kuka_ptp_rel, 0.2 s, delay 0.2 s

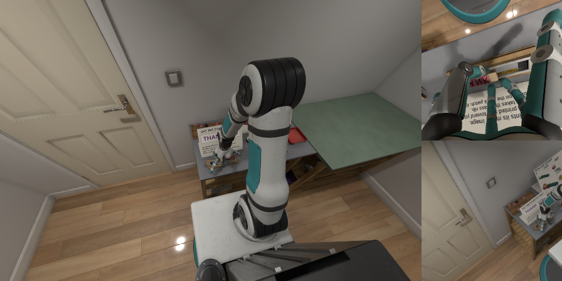R joints 0 22 136 -1 19 -18, 423 -2 44, 3 -1 -100, 94 33 3, 33, tips 0 -22 146, 110 -36 132, 15 22 147, -14 19 147, -109 -35 133. Torso joints 640. Base. Camera 15 170 818, 59 -14 -80, -23 -97 0

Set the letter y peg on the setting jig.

PTP_REL {A1 0.52, A2 -3.41, A3 -3.27, A4 -0.47, A5 7.10, A6 13.87}
GRIP(29.0)
SET_thumb({thumb_x 0.0, thumb_y 0.3, thumb_z -0.6})
SET_little({little_x 0.1, little_y -0.1, little_z -0.6})
